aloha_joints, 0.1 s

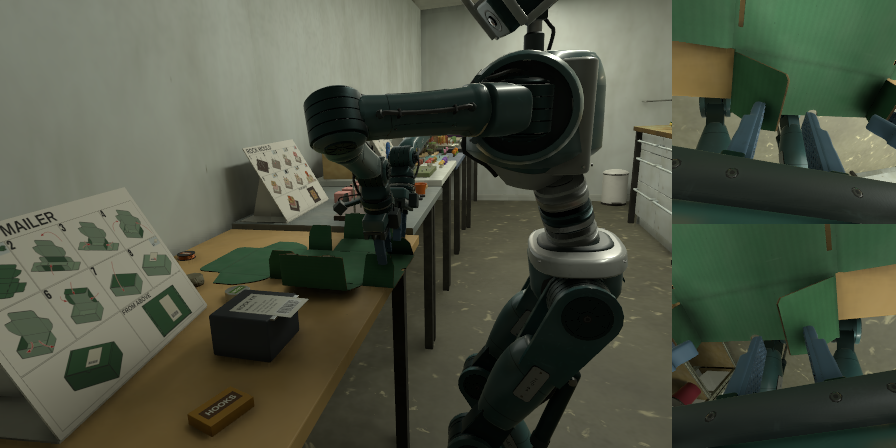R joints 87 44 -111 125 -103 54 -98, 332 -83 65, 0 32 -95, 1 -95 -32, 40. L joints 92 39 -116 125 78 -50 88, 331 66 68, 0 -32 -95, 1 -95 32, 40. Torso joints 404. Base. Camera 57 1056 393, 36 -90 -24, -93 -35 -6
[1.605, 0.677, -2.028, 2.174, 1.355, -0.877, 1.533, 0.36, 1.512, 0.767, -1.938, 2.185, -1.804, 0.946, -1.707, 0.37, 0.404, 0.000, 0.000, 0.000]

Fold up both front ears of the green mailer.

[1.521, 0.667, -2.029, 2.135, 1.279, -0.789, 1.535, 0.36, 1.433, 0.749, -1.942, 2.142, -1.866, 0.853, -1.713, 0.37, 0.404, 0.000, 0.000, 0.000]
